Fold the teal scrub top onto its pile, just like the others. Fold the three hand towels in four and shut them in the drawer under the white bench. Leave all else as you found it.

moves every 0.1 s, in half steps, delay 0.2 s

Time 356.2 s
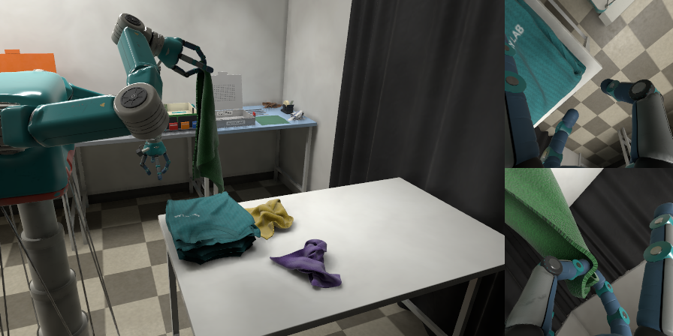C523 R465535519584542534539409516002t500492620i585500617m500507620r425500622e443549444 L410645584501600500407500462039t500527623i595500610m500474623r406500611e360596636

B496502487
B494502481
B493501476
R489494493 B491500470
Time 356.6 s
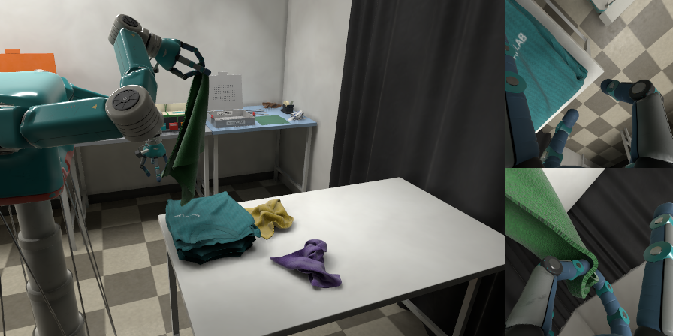C523 R464535513586542530540409514002t500492620i585500617m500507620r425500622e438549439 L412646580500600499406500467039t500527623i595500610m500474623r406500611e363595635

B488499462
B486499453
R496496497 L500498498 B485498445
B483496438
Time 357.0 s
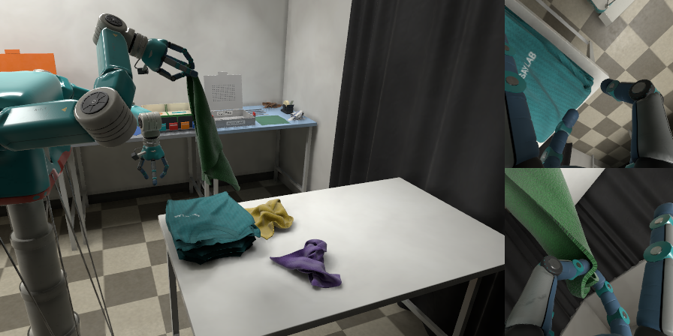C523 R459535499588542521541409510002t500492620i585500617m500507620r425500622e426549429 L413646571500600499403500477039t500527623i595500610m500474623r406500611e369596631

B481495430
R498498500500502500500 L498498500 B479494418
B478493409
L500496498 B477492401
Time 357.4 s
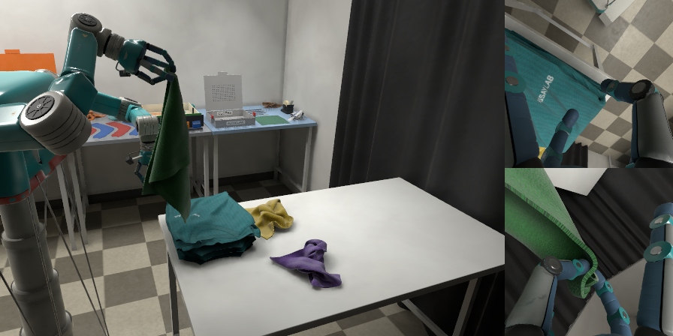C523 R446535479590542507542409503002t500492620i585500617m500507620r425500622e405549416 L413646558500600499400500491039t500527623i595500610m500474623r406500611e378596624

R500496498 B476491395
R498496498 L500498498 B476489391
B477487390
B476485388
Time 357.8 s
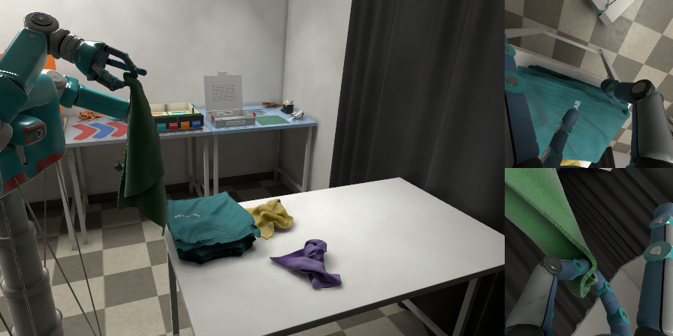C523 R429535457590542489542409495002t500492620i585500617m500507620r425500622e372549402 L411645540500600500401500511039t500527623i595500610m500474623r406500611e391596610

L500498500500502500500 B476483387
B476481386
B476479387
B476477387
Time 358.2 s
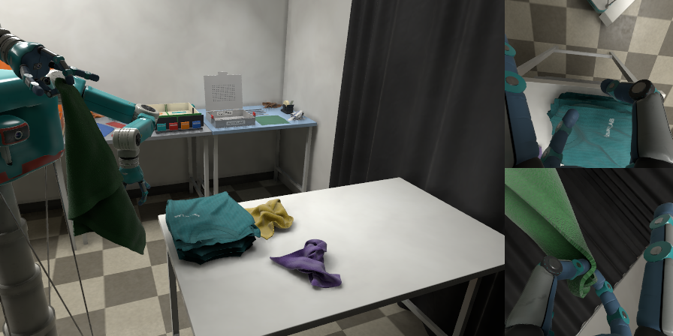C523 R402535434585542467539409485002t500492620i585500617m500507620r425500622e334549394 L405646519500600500407500536039t500527623i595500610m500474623r406500611e404596591

R500498500 B476475388
B476473390
B476471393
B477469397
